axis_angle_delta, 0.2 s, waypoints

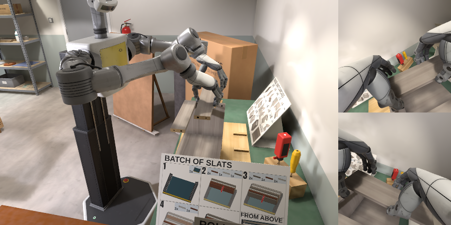R 656 -133 1111, -4 31 -95, 99 15 1, 53, tips 13 15 134, 25 84 135, 7 85 135, -11 85 131. L 640 -28 1122, 3 -18 -98, -99 -15 0, 80, tips 11 -3 134, 25 -99 136, 7 -99 136, -11 -99 131. Base. Camera 894 -1007 1509, -38 81 -45, 91 41 -3

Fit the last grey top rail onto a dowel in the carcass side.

right position: 0.0 0.0 0.1; gripper: 3.9; thumb: 0.6 5.5 -2.2; index: -0.3 -3.3 -0.9; middle: -0.1 -1.9 -0.5; ring: 0.0 -0.9 -0.2
left position: -0.1 0.2 0.9; gripper: 7.5; thumb: 0.1 -0.5 0.0; index: 0.0 0.2 0.0; middle: 0.0 0.4 -0.1; ring: 0.0 0.4 0.0
base: 0.0 0.0 0.0
